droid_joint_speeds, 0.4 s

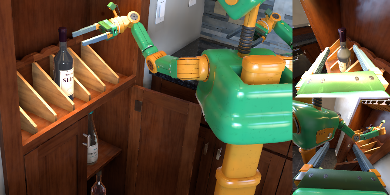R joints 78 56 -58 85 -20 97 -82, 286 -93 1175, -46 86 -22, 84 50 21, 80. L joints 66 11 20 67 88 90 48, 349 519 1171, -32 92 -20, 94 33 1, 80. Torso joints 813. Camera -1154 655 1780, 84 -23 -49, -22 -97 8

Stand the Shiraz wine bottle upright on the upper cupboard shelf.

[0.00, 0.00, 0.00, 0.00, 0.00, 0.00, 0.00, 0.00, -0.08, 0.25, 0.20, -0.06, 0.17, -0.28, 0.03, 0.00, 0.000]
